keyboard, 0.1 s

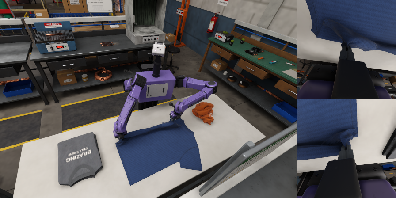R -159 1017 641, -9 97 21, -91 1 -42, 5. L 287 968 816, -9 98 20, -91 0 -42, 4. Base. Camera 1909, 5 67 74, 100 -7 0

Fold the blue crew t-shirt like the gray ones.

R> w4 L> a1 w5 x3 B 5 0 -0.1
